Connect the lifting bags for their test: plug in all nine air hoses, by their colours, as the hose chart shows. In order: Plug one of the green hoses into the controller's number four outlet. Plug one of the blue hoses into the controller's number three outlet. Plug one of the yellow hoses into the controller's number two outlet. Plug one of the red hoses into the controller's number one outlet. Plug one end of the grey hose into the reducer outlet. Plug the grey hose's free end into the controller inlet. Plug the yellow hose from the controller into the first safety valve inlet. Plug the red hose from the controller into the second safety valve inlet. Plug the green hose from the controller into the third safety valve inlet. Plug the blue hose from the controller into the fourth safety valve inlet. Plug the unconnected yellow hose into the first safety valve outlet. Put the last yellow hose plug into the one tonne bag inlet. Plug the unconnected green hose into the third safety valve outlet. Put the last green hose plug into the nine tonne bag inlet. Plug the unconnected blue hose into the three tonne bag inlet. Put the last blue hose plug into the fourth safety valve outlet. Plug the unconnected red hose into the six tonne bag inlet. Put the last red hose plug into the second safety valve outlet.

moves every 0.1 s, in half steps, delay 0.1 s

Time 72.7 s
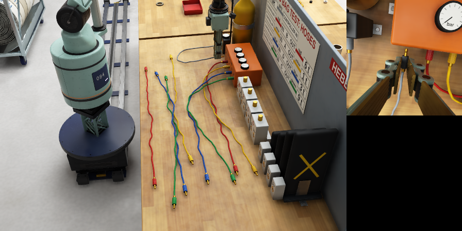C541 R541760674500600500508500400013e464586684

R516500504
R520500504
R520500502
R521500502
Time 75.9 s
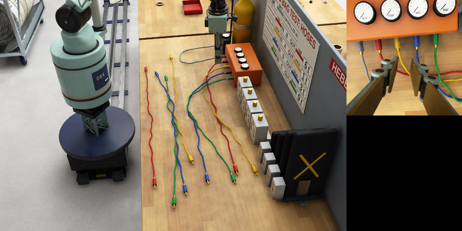C541 R539747642504600502483502401029e454581669

R493500395497522497500
R493500395497520497500
R496502397497520497500
R494502397497520497500
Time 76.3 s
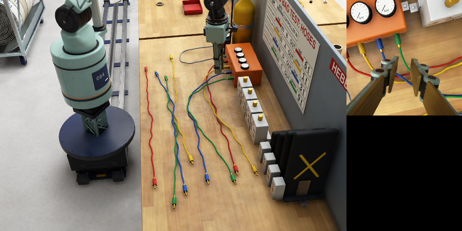C541 R538747620507600501468504405029e452583656

R494500397496520495500
R493500395496520495500
R495500395497520497500
R498502396497520497500
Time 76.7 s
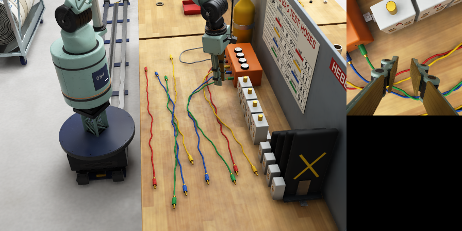C541 R536747597510600500454505411029e451586644

R504504396497520497500
R508504397496520495500
R515506397498520494500
R519504398498522494500
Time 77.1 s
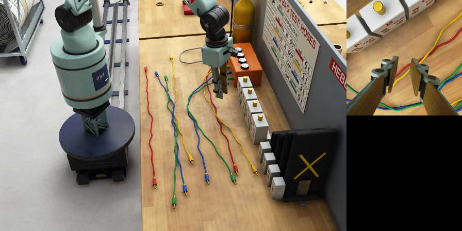C541 R537748574512599500441507419029e450592632

R524508399497522497500
R526508400496520495500
R526508400496520495500
R525508398496520495500
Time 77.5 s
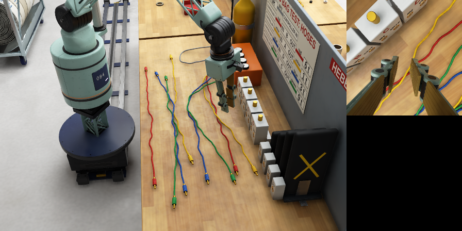C541 R541749552513599498429508430029e453602620

R528508401496520493500
R528508399496520493500
R528508399496520493500
R528510399496522495500
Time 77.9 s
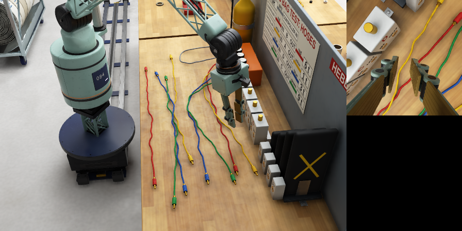C541 R547750530515599496420510441029e455615608

R528508401496522495500
R530508401496520493500
R528508399496520493500
R527508404498520492500
